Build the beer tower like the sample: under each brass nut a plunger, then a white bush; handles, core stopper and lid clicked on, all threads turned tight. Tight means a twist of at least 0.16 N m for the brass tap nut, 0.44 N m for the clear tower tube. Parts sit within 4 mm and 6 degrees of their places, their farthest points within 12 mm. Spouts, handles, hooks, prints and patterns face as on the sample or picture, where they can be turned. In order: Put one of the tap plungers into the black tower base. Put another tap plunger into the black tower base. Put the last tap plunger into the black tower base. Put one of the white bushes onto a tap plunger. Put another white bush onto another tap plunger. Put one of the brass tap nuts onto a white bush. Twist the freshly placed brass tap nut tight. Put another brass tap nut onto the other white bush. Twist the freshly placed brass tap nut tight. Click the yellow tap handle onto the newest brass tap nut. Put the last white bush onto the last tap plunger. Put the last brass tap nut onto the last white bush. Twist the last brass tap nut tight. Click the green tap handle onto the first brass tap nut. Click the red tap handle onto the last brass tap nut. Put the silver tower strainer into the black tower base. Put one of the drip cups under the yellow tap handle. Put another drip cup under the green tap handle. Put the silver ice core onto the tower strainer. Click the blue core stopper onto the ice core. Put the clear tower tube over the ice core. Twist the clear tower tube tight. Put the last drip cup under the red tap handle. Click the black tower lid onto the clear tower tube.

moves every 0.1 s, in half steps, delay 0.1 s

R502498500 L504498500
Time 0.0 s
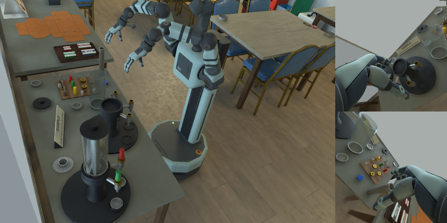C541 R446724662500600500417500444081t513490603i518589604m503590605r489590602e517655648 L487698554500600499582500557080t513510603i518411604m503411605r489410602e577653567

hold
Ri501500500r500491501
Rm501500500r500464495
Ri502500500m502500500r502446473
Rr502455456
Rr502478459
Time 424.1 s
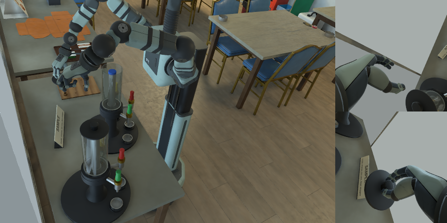C541 R394724550500600500454500411021t513522604i520555605m505556605r492535547e443619591 L446649435500600500599500513055t513495604i520427605m506427606r492466555e533613463

R545408442500480500500
R545410442500478500500
R547410444500476500500
R551412448500472500500
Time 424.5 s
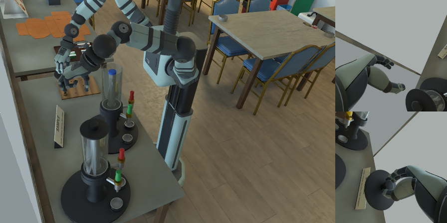C541 R403705538500600500467500406021t513522604i520555605m505556605r492535547e455610588 L446649434500600500599500513055t513495604i520427605m506427606r492466555e533613463

R558412451500470500500
R566414453500468500500
R574416460500466500500
R581424469500466500500
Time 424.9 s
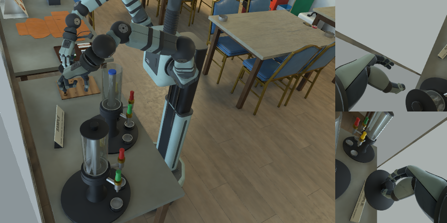C541 R415687527500600500489500401021t513522604i520555605m505556605r492535547e465604589 L446649434500600500599500513055t513495604i520427605m506427606r492466555e533613463

R588430479500466500500
R594436486500464500500
R591450496500466500500
R584462503500470498500e526488526
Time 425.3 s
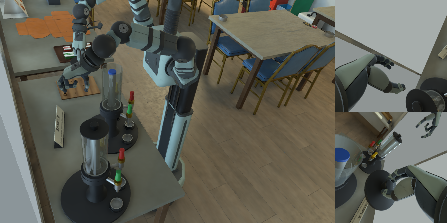C541 R433673522499600500514501401021t513522604i520555605m505556605r492535547e475599592 L446649434500600500599500513055t513495604i520427605m506427606r492466555e533613463

R586472509498472498500e488498573
R597478516498468500500t501521493r500501499e459510605
R600492526500466500500e454518591
R588514527500468500500e461518553
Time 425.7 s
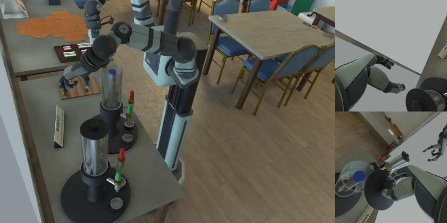C541 R452668523499600500536500407021t513522604i520555605m505556605r492536547e471600610 L446649434500600500599500513055t513495604i520427605m506427606r492466555e533613463

R565532519500474500500e466518523
R535540509e465516507
R512534503e470514499
R502518500
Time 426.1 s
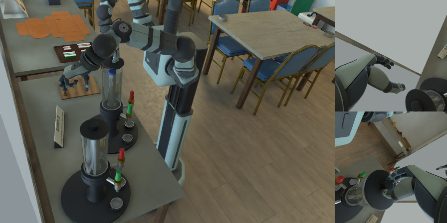C541 R463675527499600500549500413021t512522604i520555605m505556605r492536546e464603613 L446649434500600500599500513055t513495604i520427605m506427606r492466555e533613463

L502498504
hold
hold
hold
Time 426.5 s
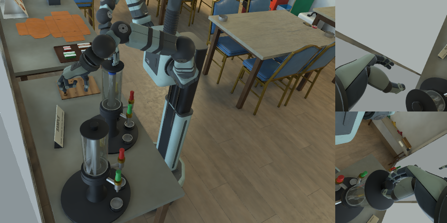C541 R463676526500600500549500413021t512522604i520555605m505556605r492536546e464604613 L446649434500600500599500513055t513495604i520427605m506427606r492466555e533613463

hold
R500500502
hold
hold
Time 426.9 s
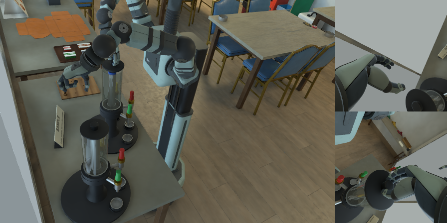C541 R463676526500600500549500413021t512522604i520555605m505556605r492536546e464604613 L446649434500600500599500513055t513495604i520427605m506427606r492466555e533613463

hold
R500500500
R496502496e485508493
R496504496e478510494
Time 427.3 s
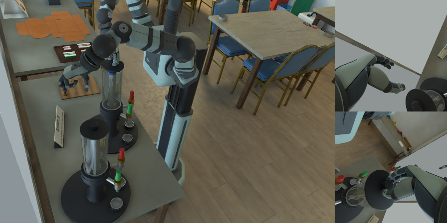C541 R463677526499600500549501413021t512522604i520555605m505556605r492536546e463604612 L446649435500600500599500513055t513495604i520427605m506427606r492466555e533613463

R500504498e480510498
R502504502e484508499
R502506504e486508499
R502506504e484510499
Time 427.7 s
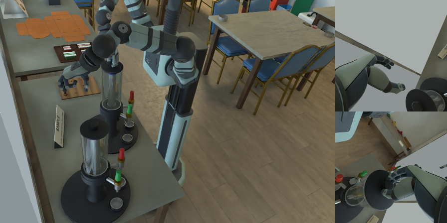C541 R462678525500600500549500413021t512522604i520555605m505556605r492536546e460606613 L446649434500600500599500513055t513495604i520427605m506427606r492466555e533613463

R504506502e486510499
hold
R502500502
hold
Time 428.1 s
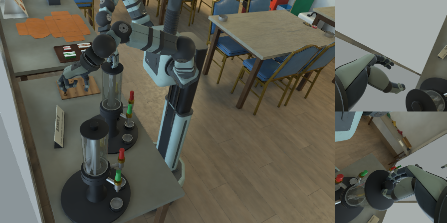C541 R463679525500600500549500413021t512522604i520555605m505556605r492536546e458607613 L446649434500600500599500513055t513495604i520427605m506427606r492466555e533613463

hold
hold
hold
R502498504
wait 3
R502508502t503530487i498485495m500485493
R502518502t504534484i498483494m500483492
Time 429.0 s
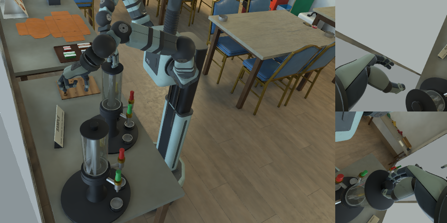C541 R463680526499600500549500413020t512522604i520555605m505556605r492536546e458607613 L446649434500600500599500513055t513495604i520427605m506427606r492466555e533613463

R502520502t504535483i497481493m499482491
R502520504m499482492
R502524504
R500526504
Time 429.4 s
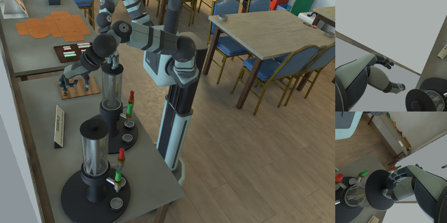C541 R463681525499600499549499413020t511522604i519554605m506555604r492536546e457607612 L446648435500600500599500513055t513495604i520427605m506427606r492466555e533613463

R500526504504500498500
R502524504
R502516504
R501508506
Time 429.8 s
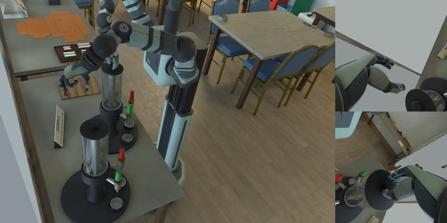C541 R463681525500600499549499413020t512522604i519553605m507555604r492536546e457607612 L446649435500600500599500513055t513495604i520427605m506427606r492466555e532614463

R501504506
R501498506
hold
hold
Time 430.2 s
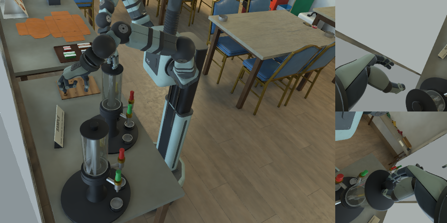C541 R463681525500600500549500413020t512522604i519554605m507555605r492536546e458607613 L446649434500600500599500513055t513495604i520427605m506427606r492466555e533614463

R502496504
R502494504
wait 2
Rt502519494i499490497m498491496
Rt500499500i500499500m500499500
Ri500501500m500501500
hold
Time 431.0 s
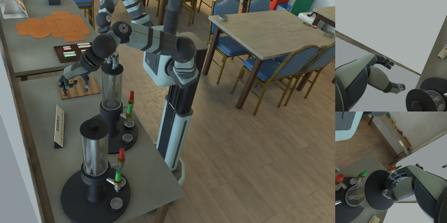C541 R463680525500600500549500413024t512520604i519555606m506557605r492536546e458607613 L446649434500600500599500513055t513495604i520427605m506427606r492466555e533613463

Rt500500499i499501500m501500500
Rm501500500
Rt500495499i499504499m501504499
Rt501492500i500509499m499508499r500499504
Ri501511499m499510499
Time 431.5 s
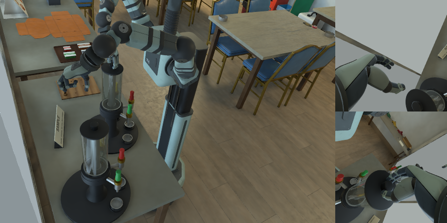C541 R463680525500600500549500413029t512518603i518558605m507560605r492536547e458607613 L446649434500600500599500513055t513495604i520427605m506427606r492466555e533613463

Rt501496501i501507500m499505500r500499504
Rt500499501i501502501m499501501r500499505
Rt500501501
Rm499499500r500499504
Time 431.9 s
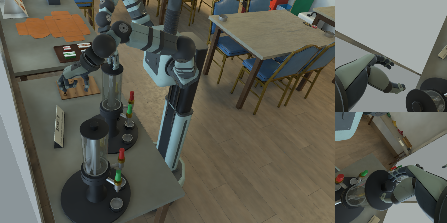C541 R463680526500600501549501413042t512512604i520567605m506567605r492535552e458607613 L446649434500600500599500513055t513495604i520427605m506427606r492466555e533613463

Ri500499500
R502490504
R502476504e499502508
R502458502t500497500i500503500m500503500e493506515
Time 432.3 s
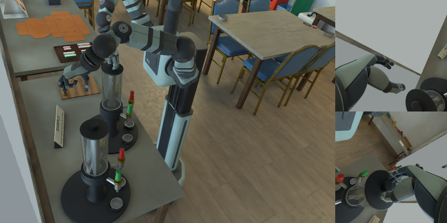C541 R463679526500600501549501413040t512513605i520566606m505566605r492534555e458607614 L446649434500600500599500513055t513495604i520427605m506427606r492466555e533613463

R500444502t500495500i500505500m500505500e489510517
R496432506e492508519
R489422509e496508520
R487424511e501502514
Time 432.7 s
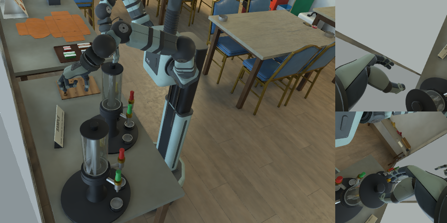C541 R462667526500600501549500413048t512509605i520570606m505570605r492534555e457609618 L446649434500600500599500513055t513495604i520427605m506427606r492466555e533613463

R489440511e505498506
R493462507e506496502
R500482504e502500498
hold
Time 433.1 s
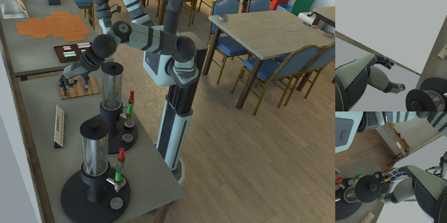C541 R459656528500600500549500413049t512508605i520570606m505570605r492534555e458608620 L446649435500600500599500513055t513495604i520427605m506427606r492466555e533613463

hold
hold
hold
hold
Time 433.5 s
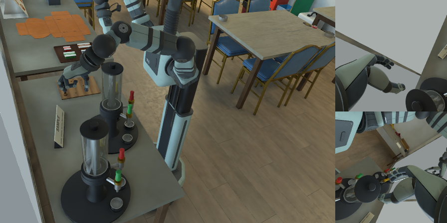C541 R460656528500600501549500413049t512508605i520570606m505570605r492534555e458608620 L446649434500600500599500513055t513495604i520427605m506427606r492466555e533613463

hold
R502500502
hold
hold
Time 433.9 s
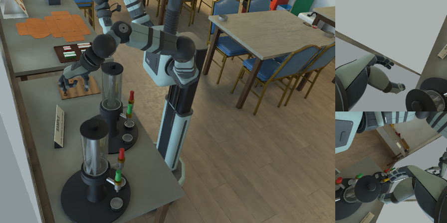C541 R460656528500600501549500413049t512508605i520570606m505570605r492534555e458608620 L446649434500600500599500513055t513495604i520427605m506427606r492466555e533613463

done
